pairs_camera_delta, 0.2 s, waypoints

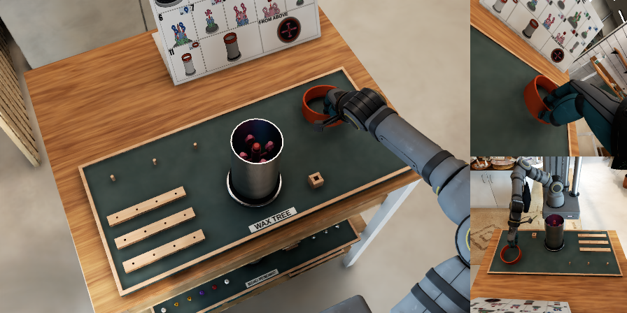R 219 -90 1072, 1 47 88, -7 -88 47, 2, tips 13 31 104, 20 46 106, 6 47 106. Base. Camera 968, -1 -47 -88

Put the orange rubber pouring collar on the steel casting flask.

position x=-13 y=-11 z=-48 rotation rx=+1.0 ry=-1.3 rz=-1.6 grip=-2 thumb thumb_x=+1 thumb_y=+10 thumb_z=-4 index index_x=-1 index_y=-6 index_z=-2 middle middle_x=-1 middle_y=-6 middle_z=-3 | base forward=+0 left=+0 turn_left=+0.0
